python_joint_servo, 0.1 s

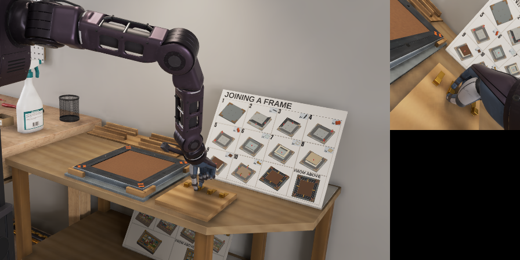R joints 73 81 -140 89 -37 -19 146, 325 -488 21, -1 0 -100, 97 -26 -1, 5, tips 13 26 104, 13 53 105, 5 36 63, -8 34 55, -17 33 50. Torso joints 830. Base. Camera -907 -792 585, 92 24 -29, 27 -96 6
arm.servo_j([1.275, 1.421, -2.447, 1.553, -0.651, -0.327, 2.554])
arm.gripper.move(0.005)
arm.move_thumb(0.013, 0.026, 0.104)
arm.move_index(0.013, 0.053, 0.105)
arm.move_middle(0.005, 0.036, 0.063)
arm.move_ring(-0.008, 0.034, 0.055)
arm.move_little(-0.017, 0.033, 0.050)
torso.move(0.830)
base.move(0.000, 0.000, 0.000)

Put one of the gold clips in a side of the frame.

arm.servo_j([1.276, 1.421, -2.448, 1.553, -0.649, -0.328, 2.552])
arm.gripper.move(0.000)
arm.move_thumb(0.012, 0.030, 0.104)
arm.move_index(0.013, 0.048, 0.105)
arm.move_middle(0.005, 0.037, 0.062)
